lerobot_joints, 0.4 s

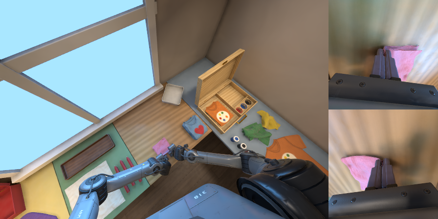R joints -8 30 -58 96 4 -52 -43, 246 -94 23, 28 14 -95, -93 -20 -30, 5. L joints 34 13 -110 86 -24 -66 56, 225 -3 24, 31 -1 -95, 93 22 30, 4. Torso joints 636. Base. Head -25 67. Camera 214 -24 966, 36 -17 -92, -42 -91 0
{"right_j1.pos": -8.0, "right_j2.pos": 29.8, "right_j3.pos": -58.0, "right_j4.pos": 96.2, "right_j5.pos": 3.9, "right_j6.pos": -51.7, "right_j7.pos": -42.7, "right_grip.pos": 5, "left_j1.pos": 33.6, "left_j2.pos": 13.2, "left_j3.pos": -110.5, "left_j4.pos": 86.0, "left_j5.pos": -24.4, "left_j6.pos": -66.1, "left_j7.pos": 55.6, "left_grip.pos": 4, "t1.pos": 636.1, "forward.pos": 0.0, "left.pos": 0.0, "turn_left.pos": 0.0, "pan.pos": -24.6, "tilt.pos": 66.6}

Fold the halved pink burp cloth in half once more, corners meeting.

{"right_j1.pos": -8.7, "right_j2.pos": 30.5, "right_j3.pos": -58.7, "right_j4.pos": 96.2, "right_j5.pos": 5.1, "right_j6.pos": -50.3, "right_j7.pos": -42.8, "right_grip.pos": 7, "left_j1.pos": 33.2, "left_j2.pos": 12.5, "left_j3.pos": -111.8, "left_j4.pos": 85.4, "left_j5.pos": -23.1, "left_j6.pos": -66.3, "left_j7.pos": 55.7, "left_grip.pos": 1, "t1.pos": 635.9, "forward.pos": 0.0, "left.pos": 0.0, "turn_left.pos": 0.0, "pan.pos": -24.6, "tilt.pos": 66.6}
